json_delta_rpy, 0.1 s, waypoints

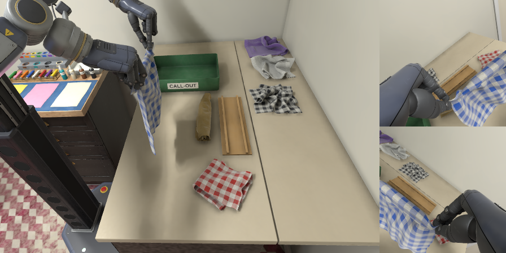R 423 -115 324, 10 18 -98, 97 20 14, 0, tips 14 42 125, 24 50 126, 7 52 125, -11 43 55, -22 42 50. L 424 104 324, 10 -19 -98, -97 22 -14, 0, tips 15 -38 126, 17 -52 126, 7 -45 63, -10 -43 55, -22 -42 50. Base. Camera 602 -599 641, -8 71 -70, 100 4 -7

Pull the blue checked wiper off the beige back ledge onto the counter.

{"right": {"position": {"x": -5.8, "y": 0.5, "z": 0.5}, "rotation": {"roll": 0.1, "pitch": -0.3, "yaw": -0.3}, "grip": 0.01, "thumb": {"thumb_x": 3.4, "thumb_y": 21.5, "thumb_z": -8.3}, "index": {"index_x": -4.1, "index_y": -11.9, "index_z": -4.8}, "middle": {"middle_x": -1.2, "middle_y": -9.2, "middle_z": -4.4}, "ring": {"ring_x": -0.2, "ring_y": 0.1, "ring_z": -0.3}, "little": {"little_x": 0.4, "little_y": 0.0, "little_z": 0.0}}, "left": {"position": {"x": -5.8, "y": 0.6, "z": -0.5}, "rotation": {"roll": 0.0, "pitch": 0.1, "yaw": 0.0}, "thumb": {"thumb_x": 2.4, "thumb_y": -23.7, "thumb_z": -9.1}, "index": {"index_x": 3.6, "index_y": 19.1, "index_z": -7.7}, "middle": {"middle_x": 0.0, "middle_y": 0.0, "middle_z": 0.1}, "ring": {"ring_x": -0.4, "ring_y": -0.6, "ring_z": 0.3}, "little": {"little_x": -0.4, "little_y": 0.0, "little_z": -0.2}}, "base": {"forward": 0.0, "left": 0.1, "turn_left": 0.0}}
